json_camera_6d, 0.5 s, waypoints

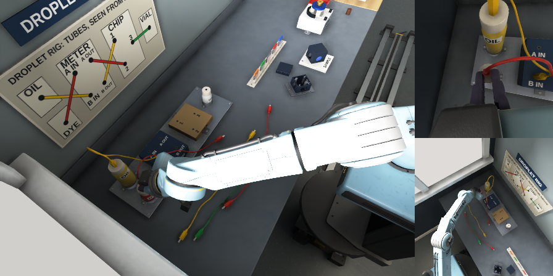R -166 127 632, -65 24 72, 25 -83 50, 12. Camera 1545, -6 -52 -85
{"arm": {"position": [-0.166, 0.127, 0.632], "rotation": [-0.722, -0.499, -0.479, 0.247, -0.833, 0.495], "gripper": 0.012}}

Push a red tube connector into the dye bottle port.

{"arm": {"position": [-0.165, 0.141, 0.657], "rotation": [-0.757, -0.484, -0.439, 0.251, -0.836, 0.488], "gripper": 0.000}}
